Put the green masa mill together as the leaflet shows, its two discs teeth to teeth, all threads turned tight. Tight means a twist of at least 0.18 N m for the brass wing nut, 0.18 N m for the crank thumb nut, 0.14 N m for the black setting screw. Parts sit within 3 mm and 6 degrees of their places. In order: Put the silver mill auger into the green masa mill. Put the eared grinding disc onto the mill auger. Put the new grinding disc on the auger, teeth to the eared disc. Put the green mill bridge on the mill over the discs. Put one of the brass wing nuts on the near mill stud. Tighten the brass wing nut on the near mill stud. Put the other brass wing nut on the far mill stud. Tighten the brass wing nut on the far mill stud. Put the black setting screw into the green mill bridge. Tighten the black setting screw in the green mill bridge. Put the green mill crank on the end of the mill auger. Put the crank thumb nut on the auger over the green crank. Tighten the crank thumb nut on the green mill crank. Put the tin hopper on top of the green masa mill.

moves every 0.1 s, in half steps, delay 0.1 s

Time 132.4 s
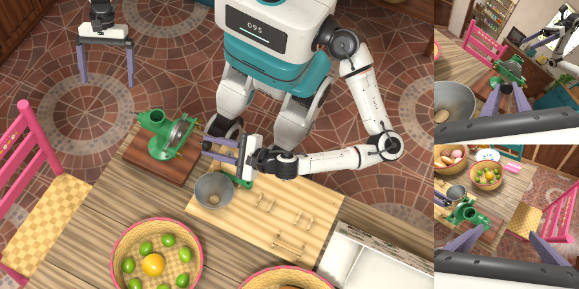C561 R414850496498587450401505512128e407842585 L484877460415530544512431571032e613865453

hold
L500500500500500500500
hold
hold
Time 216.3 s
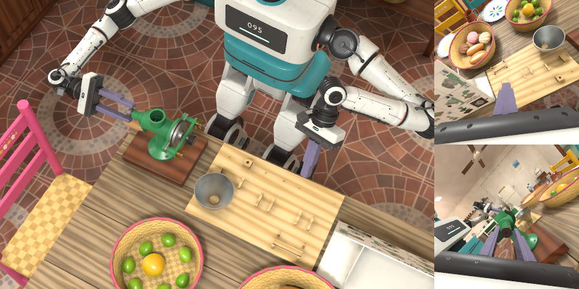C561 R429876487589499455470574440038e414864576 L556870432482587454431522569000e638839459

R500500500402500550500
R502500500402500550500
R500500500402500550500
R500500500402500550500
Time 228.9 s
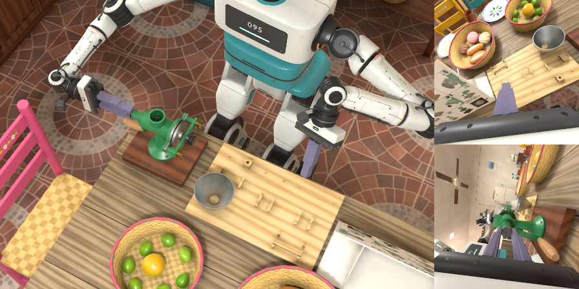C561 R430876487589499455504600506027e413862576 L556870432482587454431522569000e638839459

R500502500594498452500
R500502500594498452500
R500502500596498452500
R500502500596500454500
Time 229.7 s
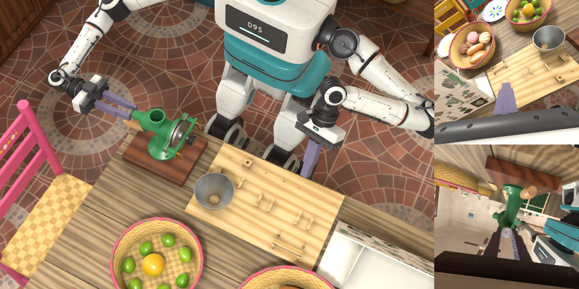C561 R430876487589499455545511589027e411856577 L556870432482587454431522569000e638839459

hold
R500504500527498489500
R500504500547498478500
R500504500535500484500
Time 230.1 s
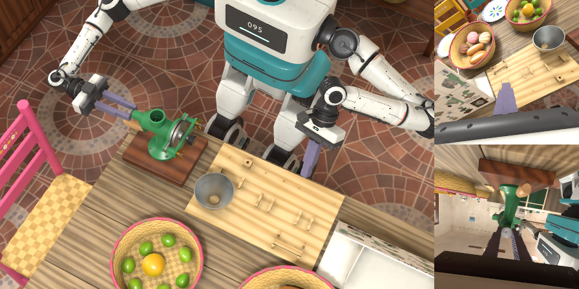C561 R430876487589499455545497589027e411856576 L556870432482587454431522569000e638839459

hold
hold
R500504500527500487500e494486498
R500504500549500476500
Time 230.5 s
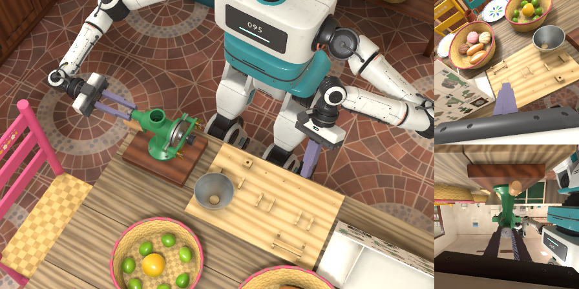C561 R430876487589499455544482588027e411855576 L556870432482587454431522569000e638839459

R500502502535498484500
hold
R500502502502498500500
hold
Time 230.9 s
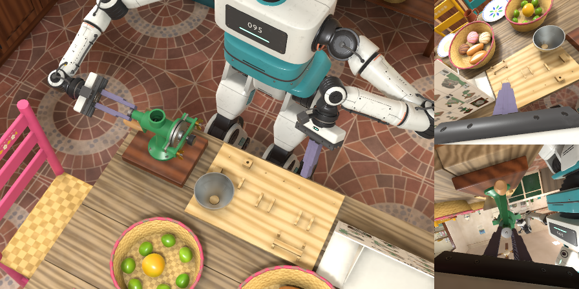C561 R430876487589499455541460582027e410853576 L556870432482587454431522569000e638839459

hold
R500502502531500485500
R500502502561500471500
R500502502572498465500
R500502502574498463500
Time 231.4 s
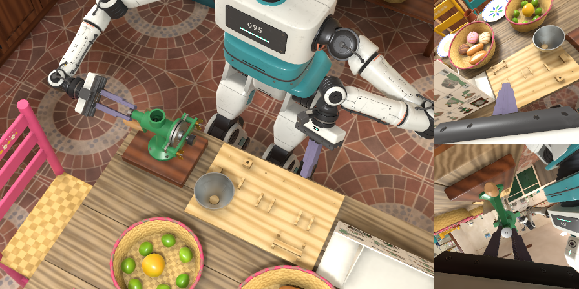C561 R430876487589500455535438570027e409852576 L556870432482587454431522569000e638839459

R500502502576498463500
R500502502570498465500
R500502502543498478500
hold
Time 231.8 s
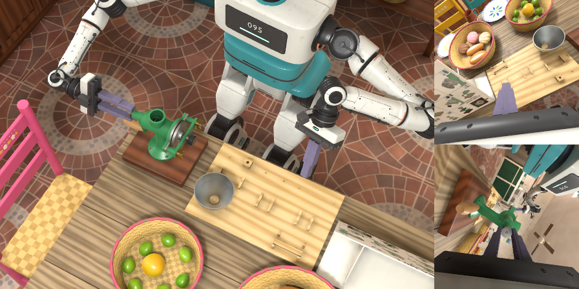C561 R430876486589500455513404525027e409850575 L556870432482587454431522569000e638839459

hold
hold
R500502502500500500511
hold
hold
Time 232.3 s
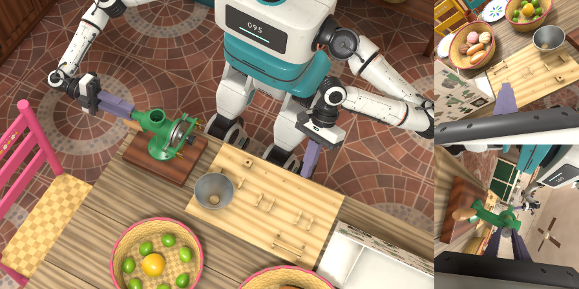C561 R430876486589500455510402519027e409850575 L556870432482587454431522569000e638839459

hold
hold
R498498500500500500500
hold
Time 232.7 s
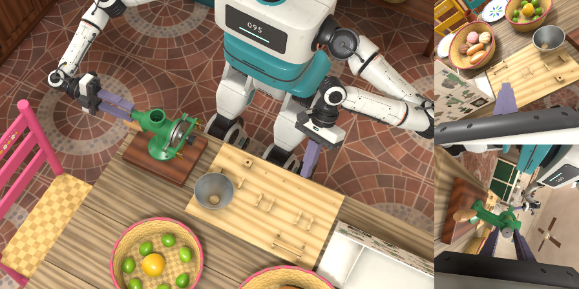C561 R430877487589500455510402519038e409850576 L556870432482587454431522569000e638839459

hold
hold
hold
R502500500459500520500
R502500500418500542500
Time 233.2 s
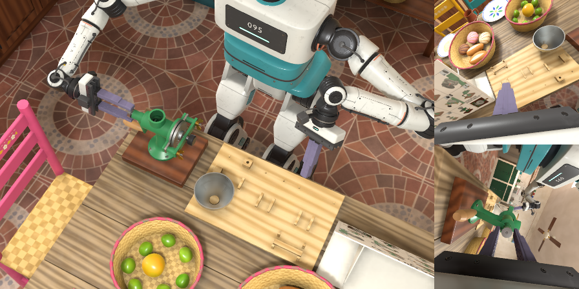C561 R430876487589500455512403523038e409850575 L556870432482587454431522569000e638839459

R500500500402500550500
R500500500402500550500
R500500500402500550500
R500500500402500550500
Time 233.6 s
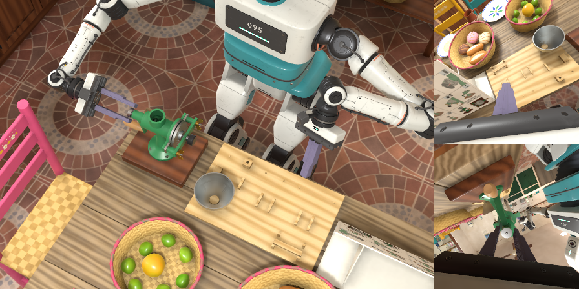C561 R430876487589500455540453579038e410853576 L556870432482587454431522569000e638839459

R500500500402500550500
R500500500402500550500
R500500500402500550500
R500500500402500550462
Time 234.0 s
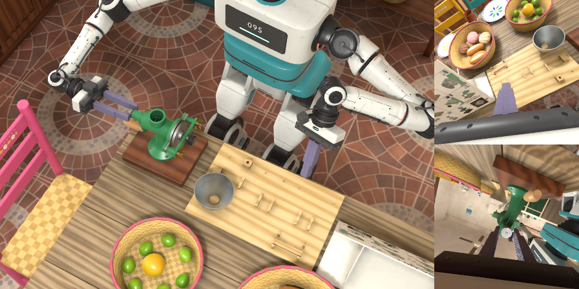C561 R430876487590500456542534584038e411857576 L556870432482587454431522569000e638839459

R500500500402500550500
R500500500416500542500e504506502
R500502500486500507500
R500500500559500471500
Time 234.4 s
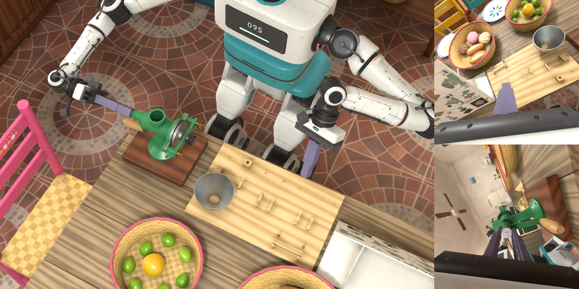C561 R430876487590500456522586545027e412859576 L556870432482587454431522569000e638839459

R500500500592500454500
R500502500592500454500
R500502500557500473500
R500502500520500491500
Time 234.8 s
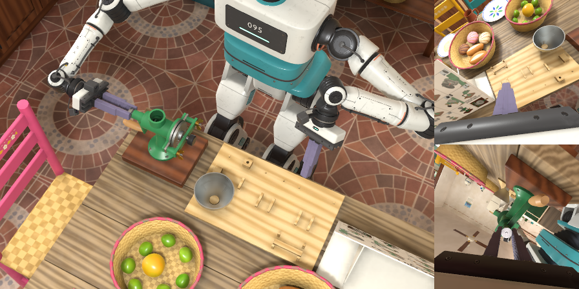C561 R430876487589499455542535584027e411857576 L556870432482587454431522569000e638839459

hold
hold
R500502500527500487500
R500502500549500476500
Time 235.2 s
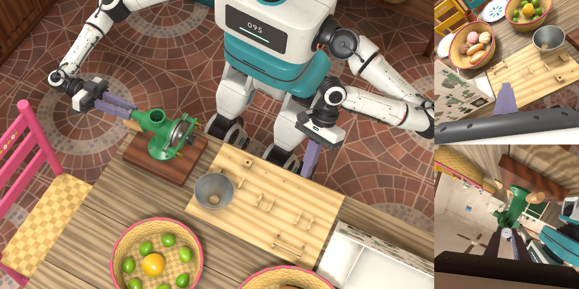C561 R430876487589499455543528586027e411857576 L556870432482587454431522569000e638839459

R500502500535500484500
hold
hold
R500502500529500487500
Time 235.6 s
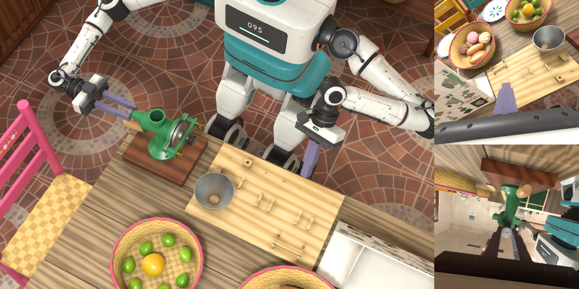C561 R430876487589499455545506589027e411856577 L556870432482587454431522569000e638839459

R500502500549498476500
R500502500535498484500
hold
R500502500504500500500
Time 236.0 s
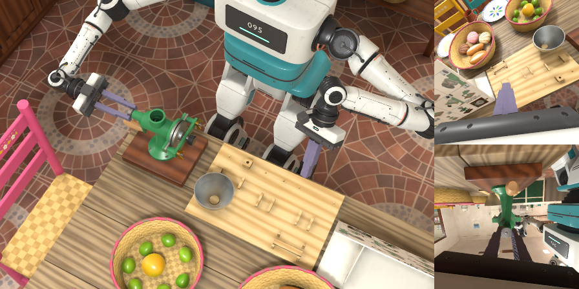C561 R430876487589499455544480588027e410855576 L556870432482587454431522569000e638839459

hold
hold
R500502500535500484500
R500502500570500465500
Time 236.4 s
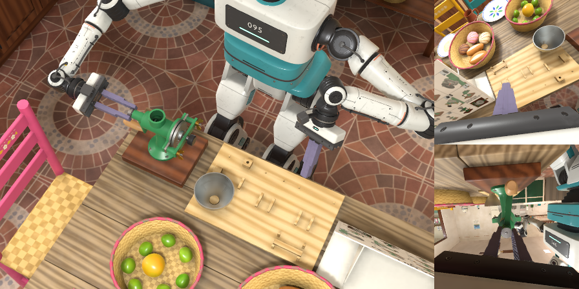C561 R430876487589500455544476587027e410855576 L556870432482587454431522569000e638839459

R500502500582500460500
R500502500582498460500
R500502500582498460500
R500502502578500461500
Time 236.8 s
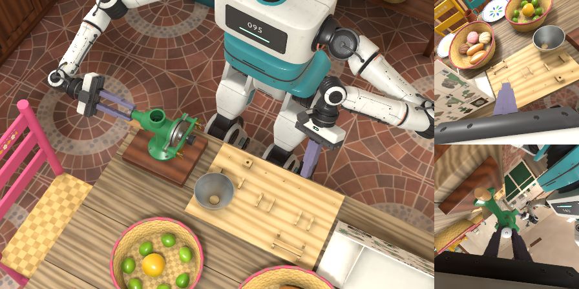C561 R430876487589500455527420554027e409852576 L556870432482587454431522569000e638839459

R500502502549500476500
R500502500518498491500
hold
hold
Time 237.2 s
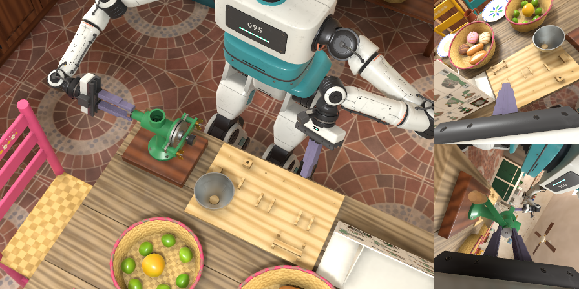C561 R430876487589500455514405528027e409851576 L556870432482587454431522569000e638839459

R500502500502500500511
hold
hold
R498500500
hold
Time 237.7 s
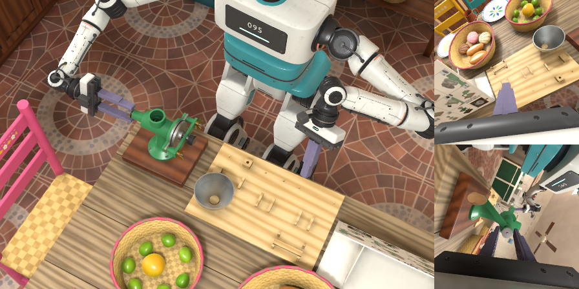C561 R430877487589500455514405527038e409851576 L556870432482587454431522569000e638839459

hold
hold
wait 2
R500500500459500520500
R500500500416500540500e504508502
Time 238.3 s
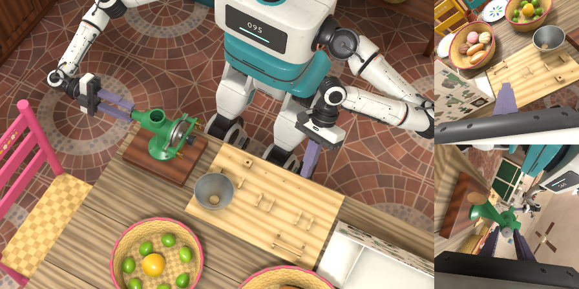C561 R430876487589500455516406531038e409851575 L556870432482587454431522569000e638839459

R500500500402500550500
R500500500402500550500
R502500500402500550500
R500500500402500550500
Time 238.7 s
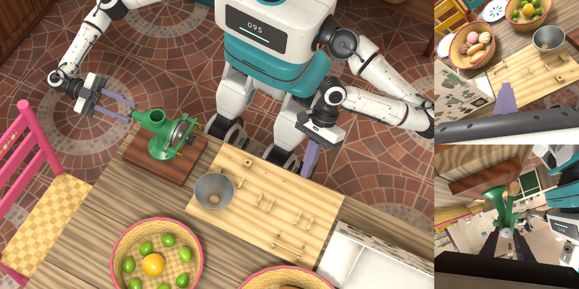C561 R430876487590500455541462583038e410853576 L556870432482587454431522569000e638839459

R500500500402500550500
R500500500402502550500
R500500500402500550500
R500500500402500550462
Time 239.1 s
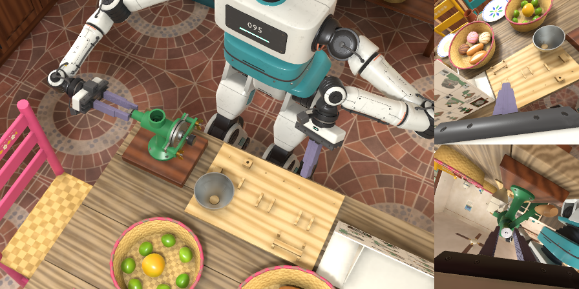C561 R430876487589500455540543581038e411857576 L556870432482587454431522569000e638839459

R500500500402500550500
R500500500416500542500e504506502
R500500500486500507500
R500500500559500471500
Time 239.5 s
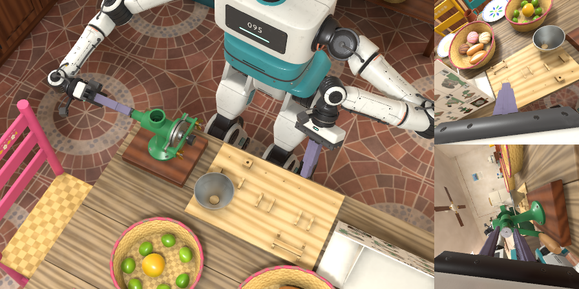C561 R430876487590500456519591537035e412860576 L556870432482587454431522569000e638839459

R500502500592500454500
R498502500592500454500
R500502500557500471500
R500502500521500489500
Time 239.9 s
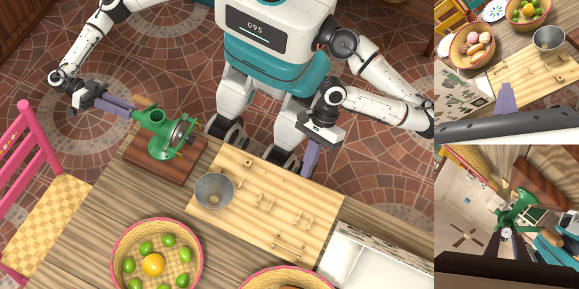C561 R430876487590500456540544580027e411857576 L556870432482587454431522569000e638839459

hold
hold
R500502500527500487500
R500502500549500476500
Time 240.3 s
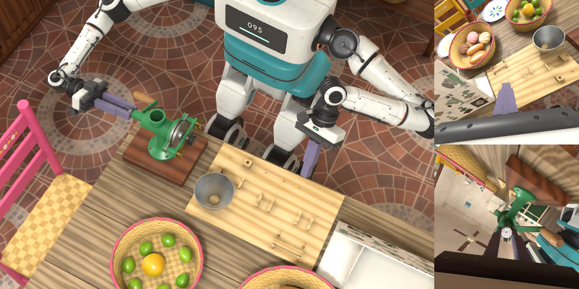C561 R430876487589499455542538583027e411857576 L556870432482587454431522569000e638839459

R500502500537500484500
hold
hold
R500502500527500487500
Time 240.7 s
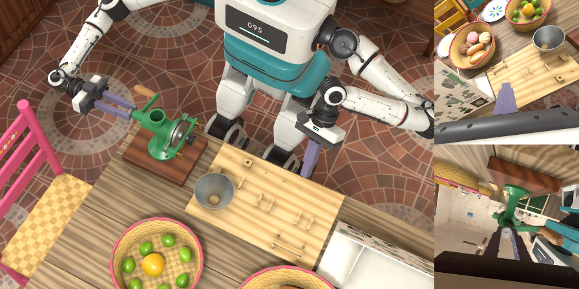C561 R430876487589500455545516588027e411856576 L556870432482587454431522569000e638839459

R500502500549500476500
R500502500537500482500
hold
hold
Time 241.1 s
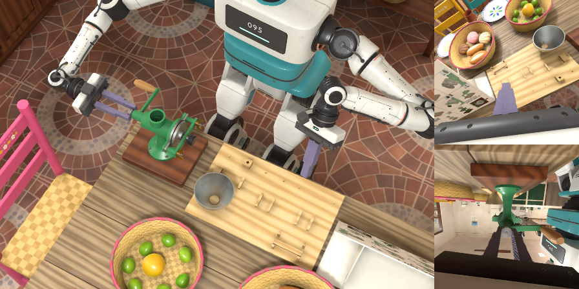C561 R430876487589500455545489589027e410855577 L556870432482587454431522569000e638839459

R500502500535498484500
R500502500570498465500
R500502502582500460500
R500502502584500460500
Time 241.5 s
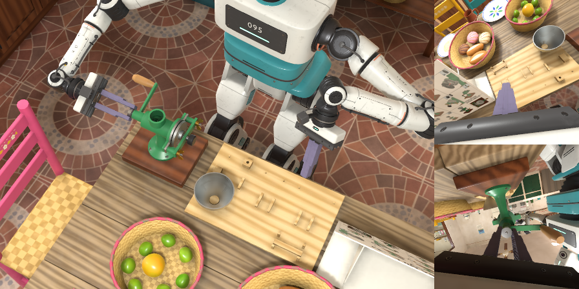C561 R430876487589500455540454579027e410854576 L556870432482587454431522569000e638839459

R500502502584498458500
R500502500576500461500
R500502500547500476500
hold
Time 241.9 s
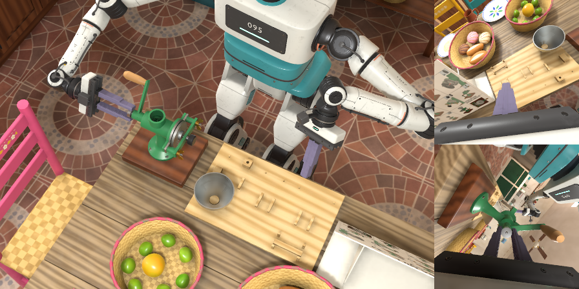C561 R430876487589500455520410539027e409851576 L556870432482587454431522569000e638839459

R500502502504498498500
hold
hold
R500502502525500487500
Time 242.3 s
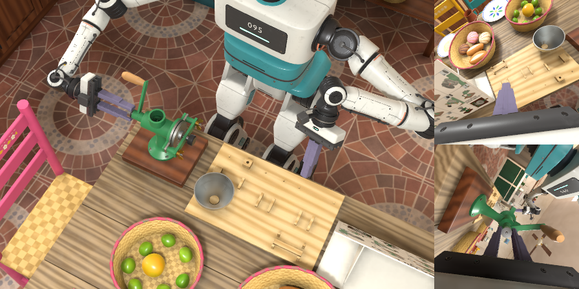C561 R430876487589500455518408536027e409851576 L556870432482587454431522569000e638839459

R500502502547500476500
R500502500535500484500
R500502500512498495500
hold
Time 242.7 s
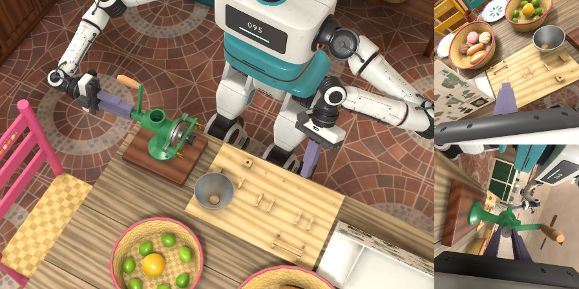C561 R430876487589500455507401514027e409850576 L556870432482587454431522569000e638839459

hold
R500502500500500500511
hold
hold
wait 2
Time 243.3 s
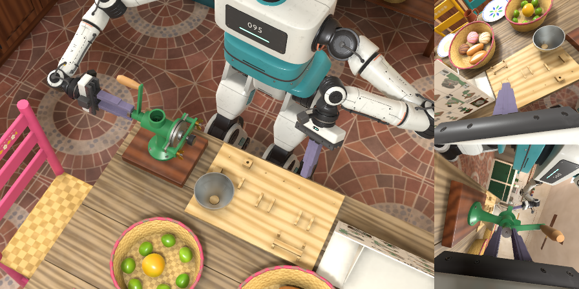C561 R430876487589500455507401513032e409850575 L556870432482587454431522569000e638839459

R500498500500500500500
hold
hold
hold
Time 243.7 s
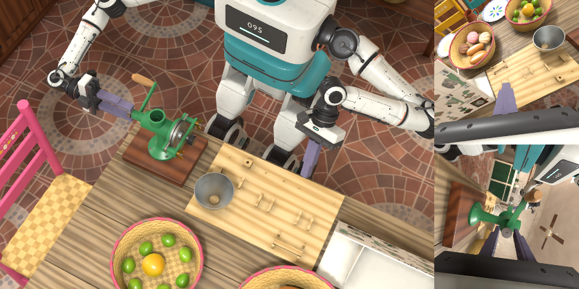C561 R430877487589500455507401513038e409850576 L556870432482587454431522569000e638839459

hold
hold
hold
R500500500459500520500e500498500
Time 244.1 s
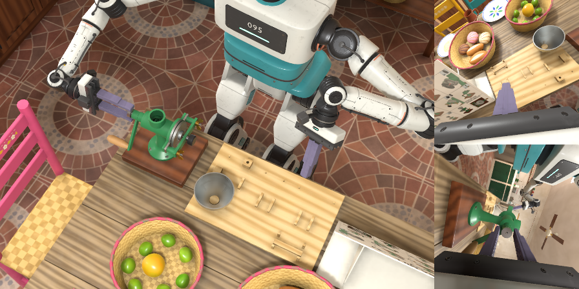C561 R430876487589500455507401513038e409850576 L556870432482587454431522569000e638839459

R500500500416500542500
R500500500402500550500
R500500500402500550500
R500500500402500550500
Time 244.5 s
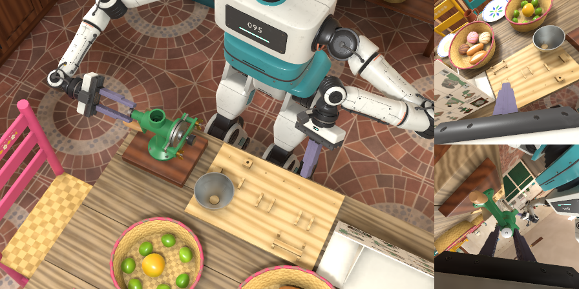C561 R430876487589500455532431564038e409852576 L556870432482587454431522569000e638839459

R500502500402500550500
R500500500402500550500
R500500500402500550500
R500500500402500550500
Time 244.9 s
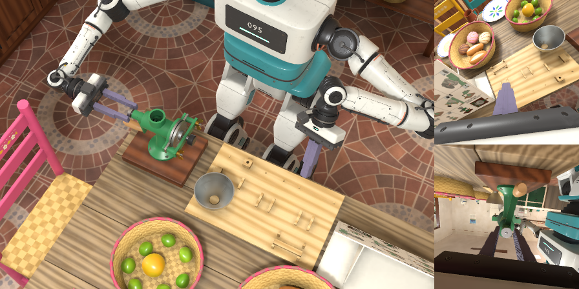C561 R430876487590500456544507589038e410855576 L556870432482587454431522569000e638839459

R500500500402500550462
R500500500402500550500
R500500500416500542500
R500500500484502507500
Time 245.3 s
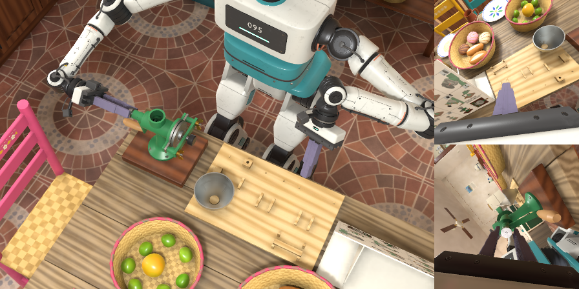C561 R430876487590500456528578556038e412859576 L556870432482587454431522569000e638839459

R500500500557502471500
R500502500592500454500e492478502
R500500500592498454500
R500500500559500471500
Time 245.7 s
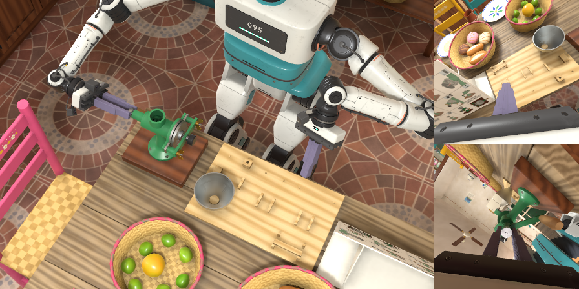C561 R430876487589500455541543581029e411857577 L556870432482587454431522569000e638839459

hold
hold
hold
R500500500527500487500
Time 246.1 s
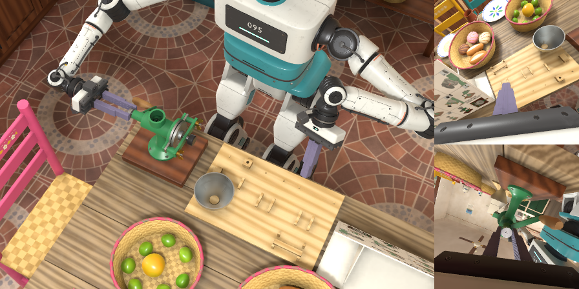C561 R430876487589500455544525586029e411856577 L556870432482587454431522569000e638839459

R500500500549500476500
R500502500535500482500
hold
R500502500502500498500
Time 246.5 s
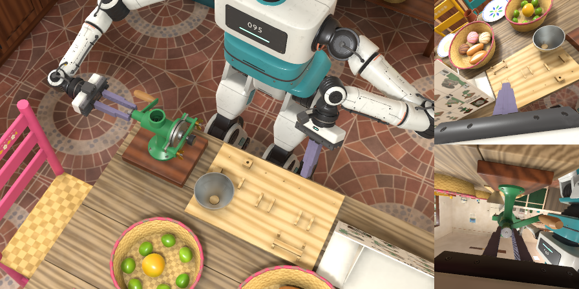C561 R430876487589500455545500589029e410855576 L556870432482587454431522569000e638839459

hold
R500502500506500498500
R500502500527500487500
R500502500545498478500
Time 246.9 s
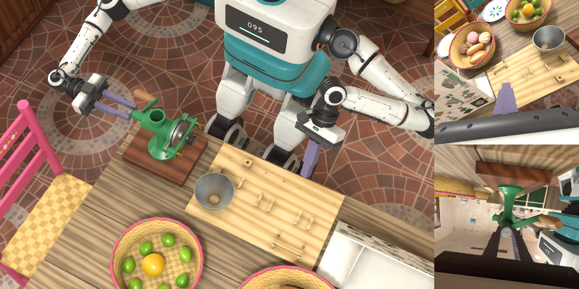C561 R430876487589500455545495589029e410855576 L556870432482587454431522569000e638839459

R500502500535498484500
hold
hold
R500500500537500482500
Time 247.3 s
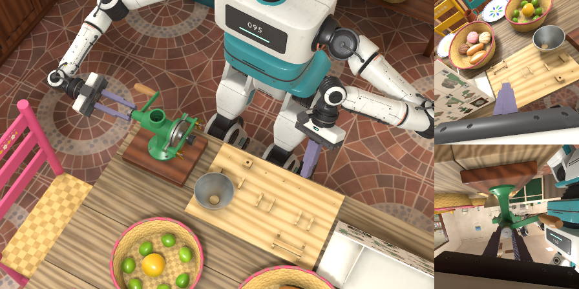C561 R430876487589500455543474586029e410854576 L556870432482587454431522569000e638839459

R500500500572500465500
R500500500582500460500
R500500500582500460500
R498500500582500460500
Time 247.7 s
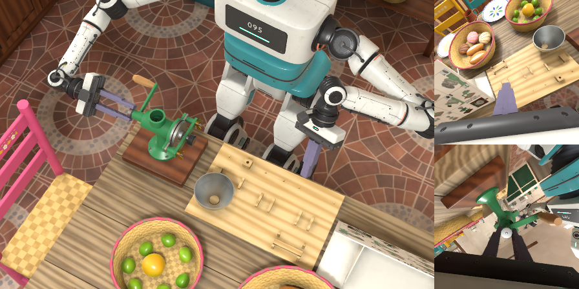C561 R430876487589500455531427561029e410852576 L556870432482587454431522569000e638839459

R500500500576500461500
R500500500547500474500
R500502500518500491500
hold
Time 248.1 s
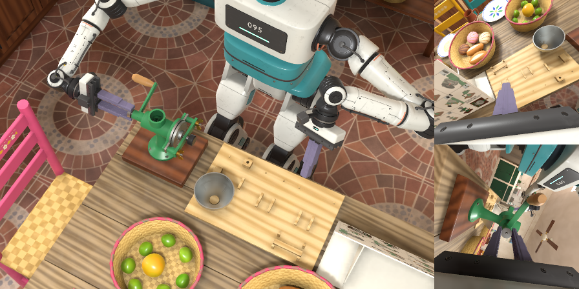C561 R430876487589500455511403523027e409851575 L556870432482587454431522569000e638839459

hold
R498500500500500500511
hold
hold
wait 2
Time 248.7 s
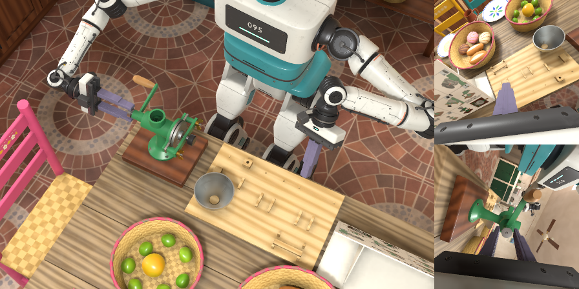C561 R429876487589500455511403522038e409850576 L556870432482587454431522569000e638839459

hold
hold
hold
hold
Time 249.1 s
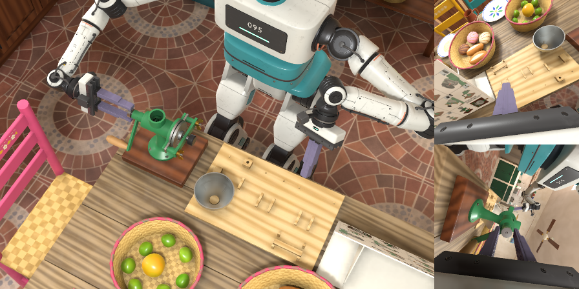C561 R429876487589500455511403522038e409850575 L556870432482587454431522569000e638839459

hold
R500500500459500520500
R500500500418500542500
R500502500404500550500
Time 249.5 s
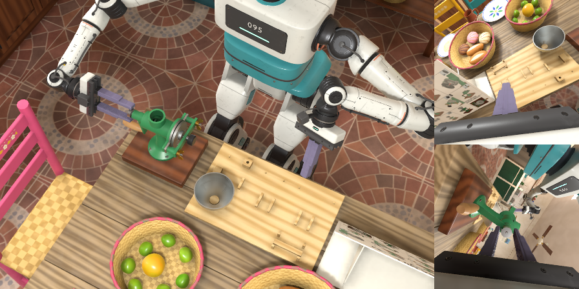C561 R429876487589500455521412542038e409851576 L556870432482587454431522569000e638839459

R500500500402500550500e502508500
R500500500402500550500
R500500500402500550500
R502502500402500550500
